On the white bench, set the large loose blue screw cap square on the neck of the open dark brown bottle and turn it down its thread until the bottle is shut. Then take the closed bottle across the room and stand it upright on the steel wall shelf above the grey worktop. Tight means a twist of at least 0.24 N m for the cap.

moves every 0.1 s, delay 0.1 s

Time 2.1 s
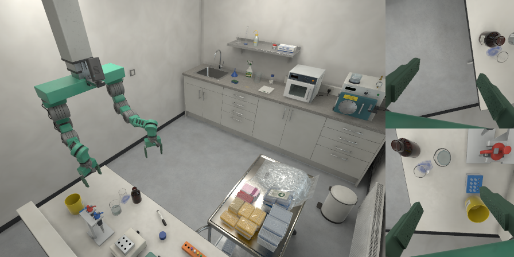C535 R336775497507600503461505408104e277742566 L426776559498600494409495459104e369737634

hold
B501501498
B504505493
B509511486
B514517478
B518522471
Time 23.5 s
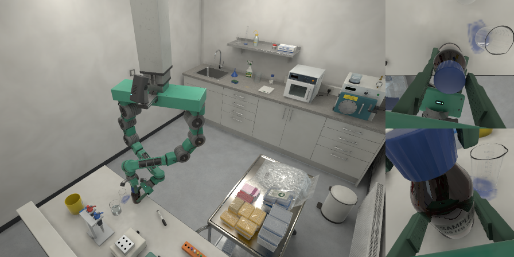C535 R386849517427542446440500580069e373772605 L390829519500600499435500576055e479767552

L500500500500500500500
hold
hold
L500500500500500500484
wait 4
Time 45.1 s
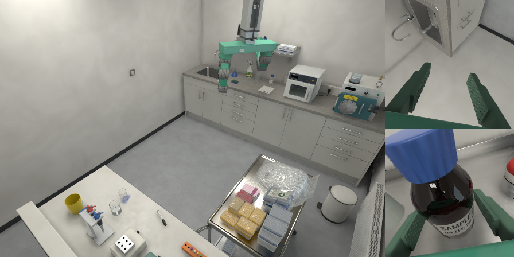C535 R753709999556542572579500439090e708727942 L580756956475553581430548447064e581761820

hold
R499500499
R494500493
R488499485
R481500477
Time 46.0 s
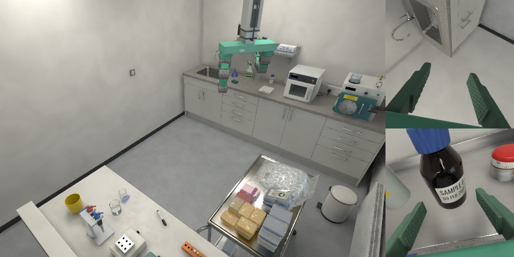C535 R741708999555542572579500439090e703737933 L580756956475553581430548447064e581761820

R482496478
R487497483
R490498487
R495499493
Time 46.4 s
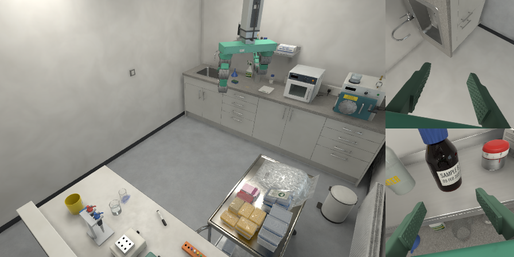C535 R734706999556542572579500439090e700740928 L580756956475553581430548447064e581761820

hold
hold
hold
hold
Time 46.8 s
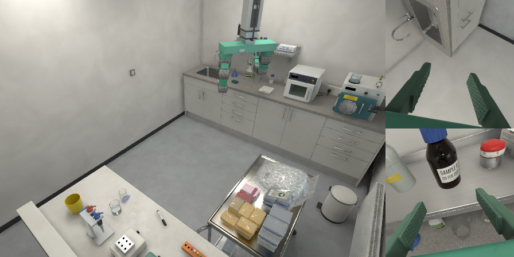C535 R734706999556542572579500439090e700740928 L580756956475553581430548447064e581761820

hold
hold
hold
hold
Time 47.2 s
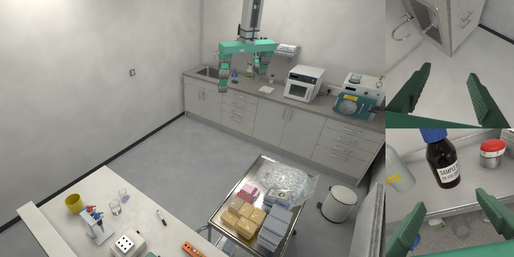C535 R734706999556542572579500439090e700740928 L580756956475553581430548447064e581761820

hold
hold
hold
hold
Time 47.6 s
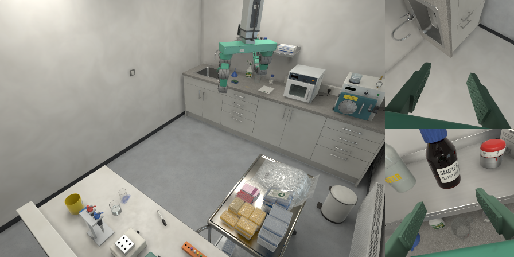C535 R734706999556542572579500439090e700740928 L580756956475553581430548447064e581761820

done
